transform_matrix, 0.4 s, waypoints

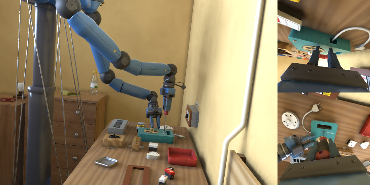R 579 118 188, -1 0 -100, 38 -93 0, 33. L 527 174 60, 19 -68 -70, 96 26 1, 29. Base. Camera 532 -1525 489, -7 99 -14, 99 9 9
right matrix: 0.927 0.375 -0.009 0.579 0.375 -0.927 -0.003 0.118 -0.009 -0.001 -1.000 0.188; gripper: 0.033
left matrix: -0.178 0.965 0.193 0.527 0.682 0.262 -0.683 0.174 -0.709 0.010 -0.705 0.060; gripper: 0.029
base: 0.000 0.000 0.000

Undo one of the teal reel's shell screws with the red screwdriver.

right matrix: 0.996 0.093 -0.008 0.580 0.093 -0.996 0.000 0.118 -0.008 -0.001 -1.000 0.191; gripper: 0.000
left matrix: -0.178 0.965 0.191 0.527 0.684 0.261 -0.681 0.174 -0.708 0.009 -0.707 0.059
